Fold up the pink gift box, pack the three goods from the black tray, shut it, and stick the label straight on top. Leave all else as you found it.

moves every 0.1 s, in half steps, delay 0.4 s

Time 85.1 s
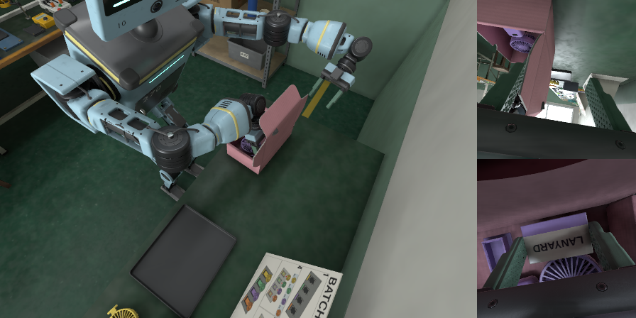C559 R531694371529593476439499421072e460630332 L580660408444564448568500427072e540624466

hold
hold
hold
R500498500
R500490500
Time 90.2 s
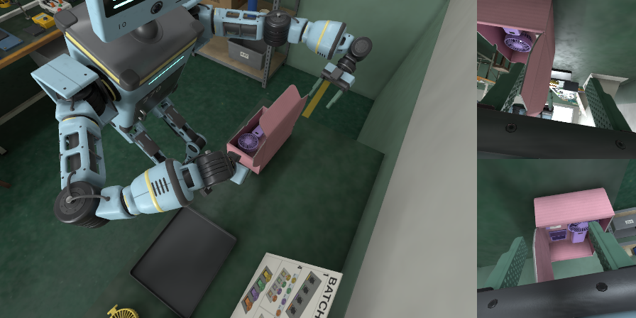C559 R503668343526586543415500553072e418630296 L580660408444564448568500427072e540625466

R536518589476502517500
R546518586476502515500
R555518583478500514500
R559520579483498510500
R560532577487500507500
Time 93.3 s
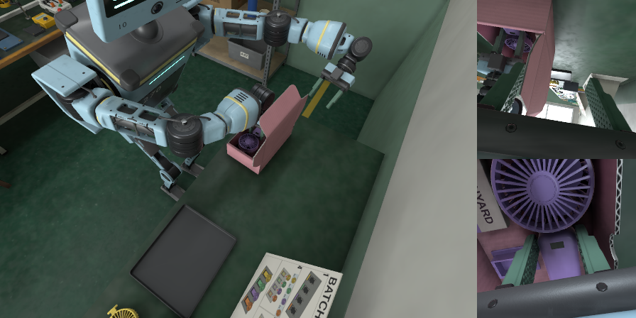C559 R525698394501600499417502556043e466631345 L580660408444564448568500427072e540625466

R500488500
R498474500
R494446497
R489420491500502498500
R478420477502504496500
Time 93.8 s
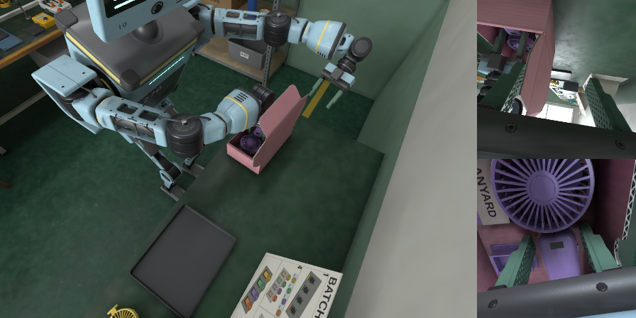C559 R525698394502600498414503551053e466630345 L580660408444564448568500427072e540625466

R468436464506504497500
R456458449511502495500
R445472437513502491519
R440482429515502490500
R440486425515502490500
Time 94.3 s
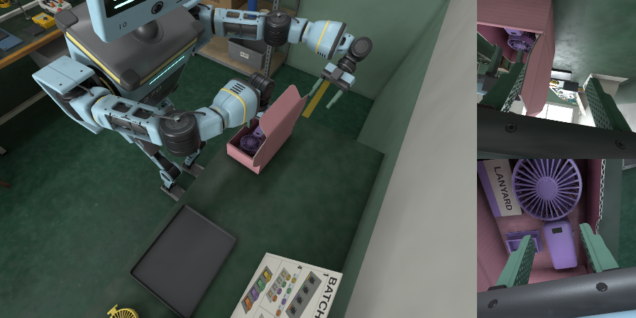C559 R522681390504600500415504552053e462621336 L580660408444564448568500427072e540625466

R447486421517500490500e409508413
R457484421521500488500e404512423
R469482418525498489500
R478480413528498487500
R488476410530498487500
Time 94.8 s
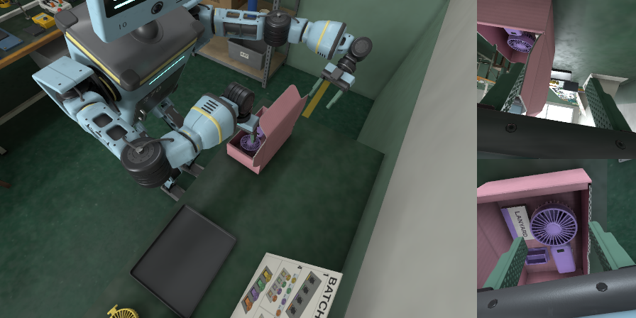C559 R507675372513598512416505554072e441621310 L580660408444564448568500427072e540625466

R494474409530496485500
R506474414530496485500
R517474421532496486500
R543476441530494485500
R567478459528492485500
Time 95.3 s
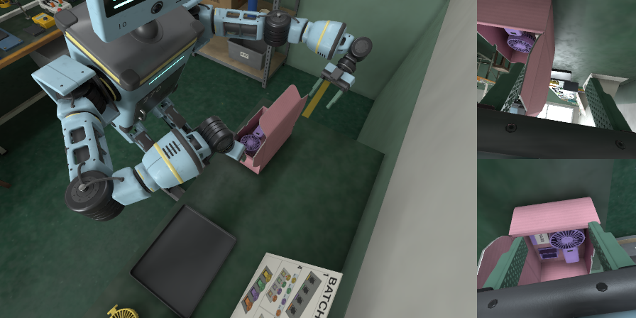C559 R501669349524590536416501554072e416628295 L580660408444564448568500427072e540625466

R589480478528490485500
R594484487526492485500
R565490493517494490500
R526496499
hold
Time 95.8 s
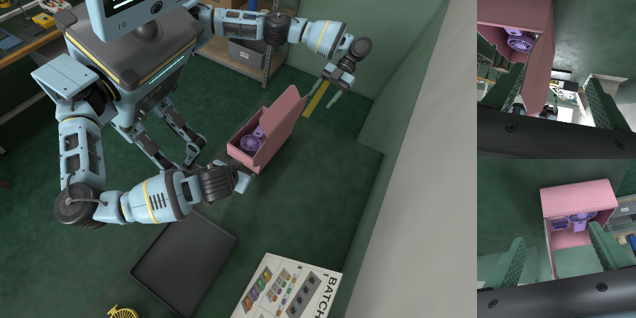C559 R511663332533573560413499549072e419635297 L580660408444564448568500427072e540625466

hold
R512502516e506490503 L490500483
R521502529e515492508 L477500469
R508500535 L470500482
R488500533 L467500504
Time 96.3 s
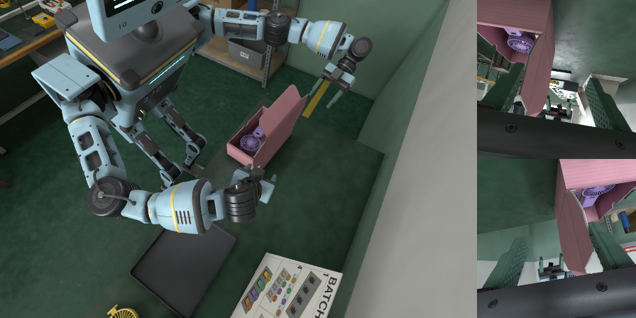C559 R522661331534564569411499545072e427637301 L580660408444564448568500427072e540625466

R479502544500506498500 L455502509500496500500
R478504554500510498500 L445504508500490502500e497510598
R482506554500518500500 L445504502498482502500
R489506545500526500500 L454504495498474500500
R497506540502528500500 L459504487498472500500
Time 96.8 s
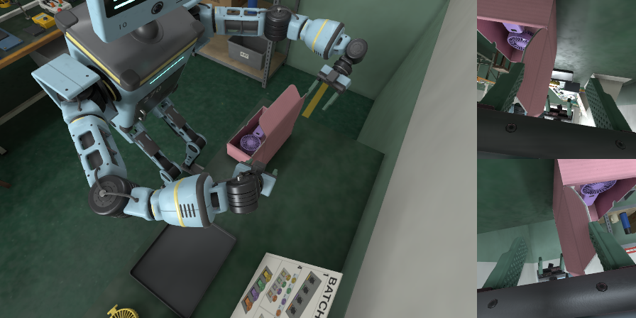C559 R522661337534565568411499545073e426636300 L574660406444565449568500426073e541623480

R504502535502524500500 L466502484498476502500
R503500523500514500500 L481500492500486502500
R501500508 L494500497
hold
hold
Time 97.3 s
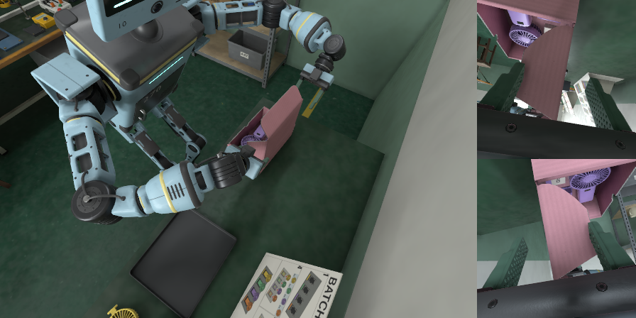C559 R519662350546564561421499561072e419635297 L561661406455565439580500440073e538625501

R516500522497498494500 L483498476495502493500
R531500544491496487500 L467498456489504487500
R533504544484494480500 L469504456484506478500
R527506529479494473460 L481508470479508473460
R516502516475496469460 L488504483477506471460
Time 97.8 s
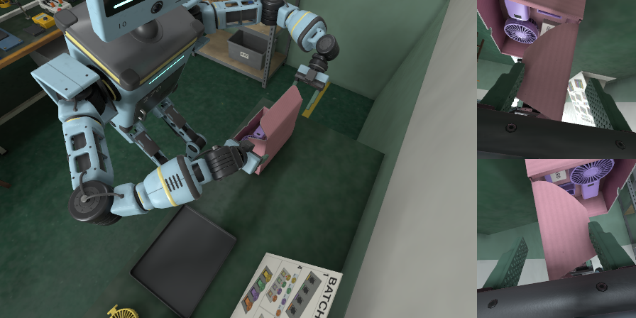C559 R520662352549564558423500564072e420635297 L559661405457564437583500444073e538625501

R505498509475498469460 L491498493475502469460
R484506514475500469460 L481504512475500469460e479506560
R467516526475502469467 L463514526475500469490e471508573
R465520528477500469500 L463520528475498469490
R473520521477500469500 L473520521475498469490
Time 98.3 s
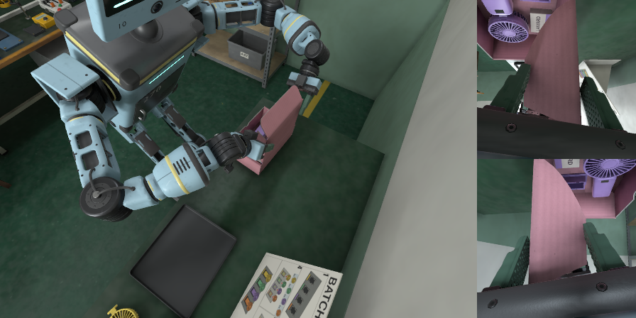C559 R526662360561562550423528558047e423635299 L553662396467562428576472441046e536628506

R480522518477500469497 L480516516475500469480
R483522512475500469500 L480522514475502469500
R484522512476500467500e479556506 L482524514475500471497
R487520511479500469500 L484524512477498473500
R491512507 L491514507486498484500
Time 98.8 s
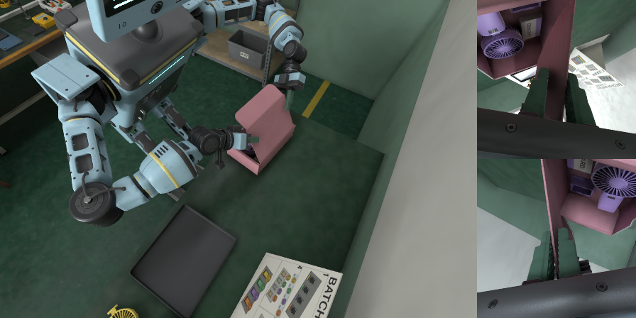C559 R519666366577552537436560548006e416641297 L546665401485551415563439452008e529631522

R498500502500500498524 L500504502496500500524
R498494496511500511500 L508498503509500513500
R493496487518500522500 L513496510515498524500
R487492470521500529500 L524490519519498528500
R479486451523500531500 L541484529521500529500
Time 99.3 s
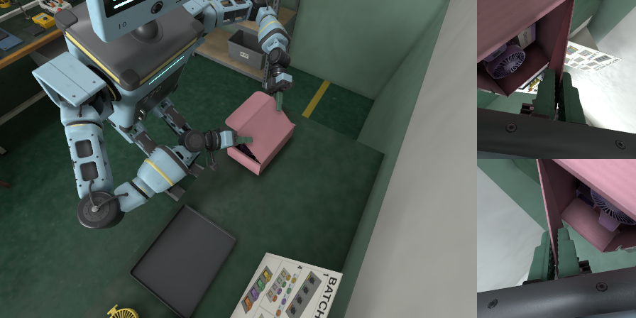C559 R516671369587539530452580536006e413651298 L542670404494539408547420463006e525635528

R473482438521500527500e454428477 L554482540521500527500
R467482440515500524500e450436480 L558480541520502522500
R465472476505506525500e479446492 L551474508523510509500e527478459
R463464520493512527500 L542466467527520495500e545470421
R463460542485514528500 L534466446527524489500e547468403
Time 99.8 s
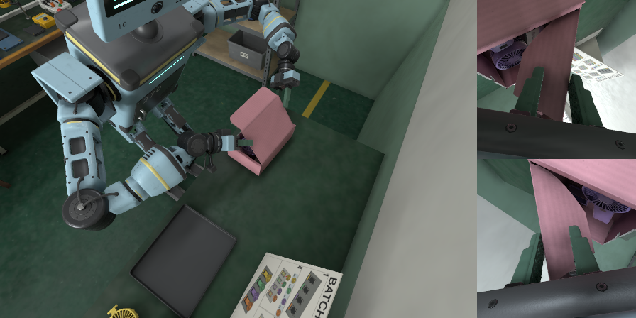C559 R513668361577551537437561548030e407637293 L549668409485551415563439452030e526632526

R463458544482514530500 L526470445525526489500e542470394
R463458544484516530500 L508478449521528488500e531470403
R467458544483516528500 L488486450516532488500
R484464549479514524500 L473496453513534489500
R506466555478514520500 L465498452511534491470
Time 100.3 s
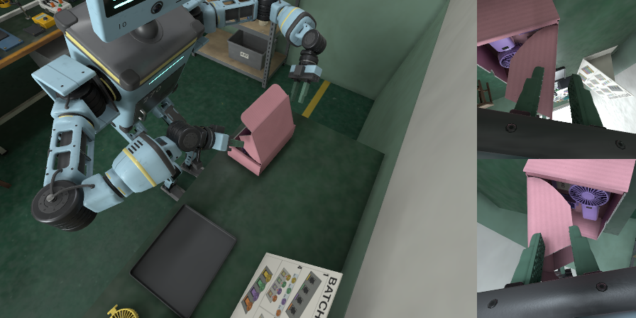C559 R503659361566569529429546553030e411622294 L561660406473568432556453432030e536625506

R531474562474516517500 L461502453509536491500
R549476568470516513470e611430603 L459502453509536491500
R556478571471514511500e601436618 L461502455509536491500
R556478569471514511500e588444629 L461502455509536491500
R556478569469514510500 L463500453509536489500
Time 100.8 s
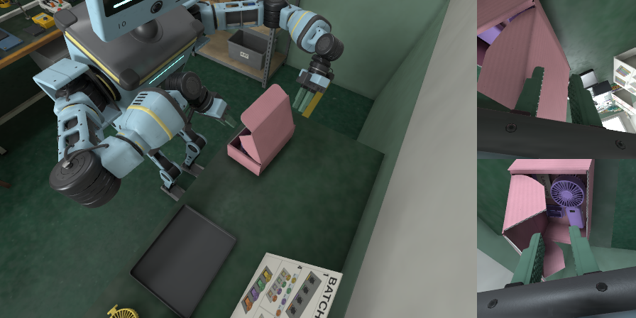C559 R499649374552585507427539556030e434604308 L556657393461579452528460413017e540621484

R553480566471514509500 L465500456509534491500
R531486544483508506500 L477500473505520494500
R510494515 L491500491e498490484
L500500500500500500500
R500500498500500498500
